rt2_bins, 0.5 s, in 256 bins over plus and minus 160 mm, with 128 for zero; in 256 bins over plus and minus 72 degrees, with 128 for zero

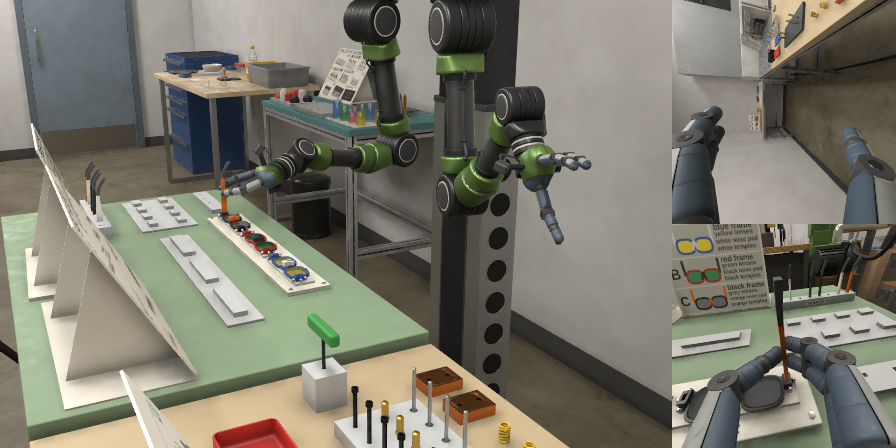R 544 -116 961, 96 -10 -27, -10 -99 1, 0, tips 0 -8 144, 12 7 146, -12 8 146. L 162 690 1087, 17 94 -31, -5 -31 -95, 126, tips 0 75 145, 12 -74 147, -12 -74 147. Base. Camera 1010 1641 1429, -38 -88 -30, -91 40 -2

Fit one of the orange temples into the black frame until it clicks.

0 128 127 122 128 128 128 255 128 128 128 128 128 128 128 128 128 128 128 128 128 128 128 0 128 128 128 128 128 128 128 128 128 128 128 128
